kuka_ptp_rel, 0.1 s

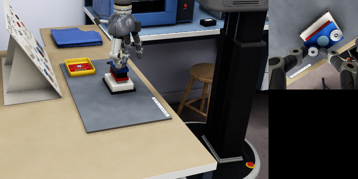R joints -69 57 -51 99 39 61 103, 538 310 958, 0 1 -100, -58 -82 -1, 21, tips 0 -23 176, 30 99 175, 0 21 178, -30 94 176. Torso joints 884. Camera 765 1437 1458, -21 -86 -47, -97 22 3

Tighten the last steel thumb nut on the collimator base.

PTP_REL {A1 -1.49, A2 2.11, A3 -2.78, A4 -0.31, A5 1.63, A6 2.78, A7 9.79}
GRIP(6.1)
